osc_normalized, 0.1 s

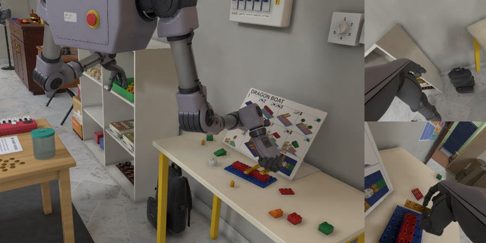R 377 -458 61, 6 1 -100, -43 -90 -3, 3, tips 15 33 108, 22 58 110, 5 44 63, -12 42 56, -28 39 51. L 487 386 219, 0 0 -100, -100 0 0, 96, tips 15 12 123, 26 -105 124, 5 -106 125, -16 -106 122, -40 -102 103. Base. Camera -751 -734 647, 81 48 -34, 52 -85 5

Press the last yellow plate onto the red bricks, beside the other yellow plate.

[0.064, 0.148, -0.017, 0.002, -0.012, 0.002, 1.00, 0.000, 0.000, 0.000, 0.000, 0.000, 0.000, 0.000, 0.000, 0.000, 0.000, 0.000, 0.000, 0.000, 0.000, 0.000, 0.000, 0.000, 0.000, 0.000, 0.000, 0.000, -1.00, 0.000, 0.000, 0.000, 0.000, 0.000, 0.000, 0.000, 0.000, 0.000, 0.000, 0.000, 0.000, 0.000, 0.000, 0.000, 0.000, 0.000, 0.000]
